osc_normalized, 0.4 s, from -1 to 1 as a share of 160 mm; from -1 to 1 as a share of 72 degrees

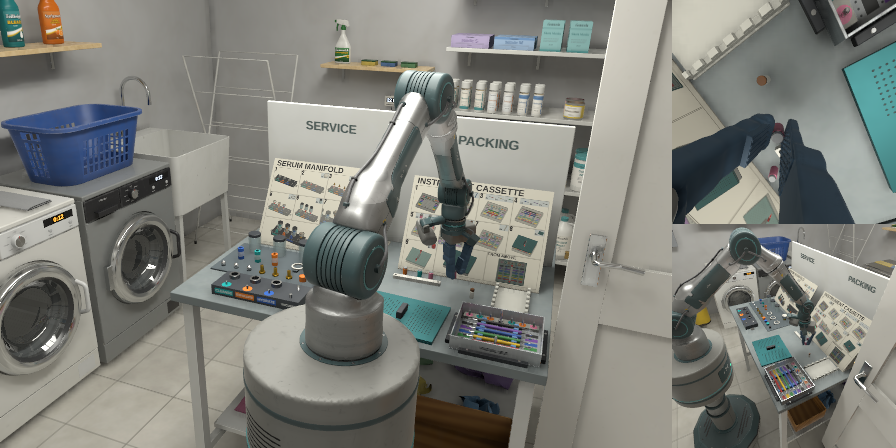R 589 181 66, 8 -1 -100, -94 33 -8, 12. Base. Camera -596 -723 786, 59 71 -37, 77 -63 2

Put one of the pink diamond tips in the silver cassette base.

[-0.300, -0.497, 0.003, -0.004, -0.064, 0.423, 0.76, 0.000, 0.000, 0.000]
